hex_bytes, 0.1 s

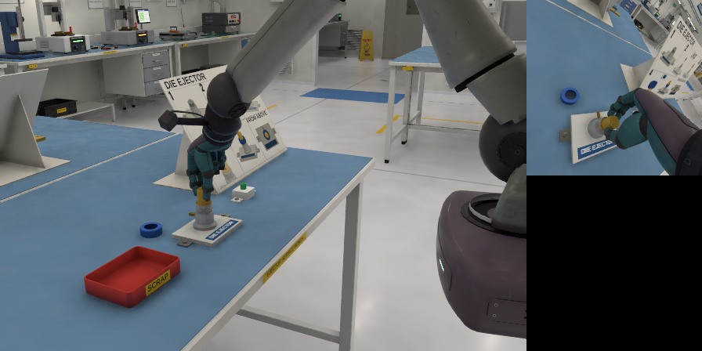R -120 359 954, 0 100 0, -44 0 90, 19, tips 16 30 124, 24 64 125, 6 63 125, -10 41 63, -21 39 58. Base. Camera 444, 0 32 95, 100 1 0

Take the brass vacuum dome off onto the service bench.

7FE7FF7E6800800800F608008008008008008008008008008018007E480180D7EA800800800
